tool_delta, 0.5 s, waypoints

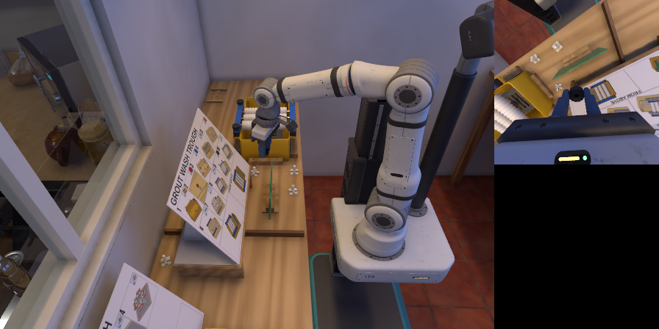R 1 733 868, -9 99 5, -49 0 -87, 27. Base. Camera 964, -5 67 74, 100 8 0

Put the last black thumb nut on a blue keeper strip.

R501501500500500500473 B467500500
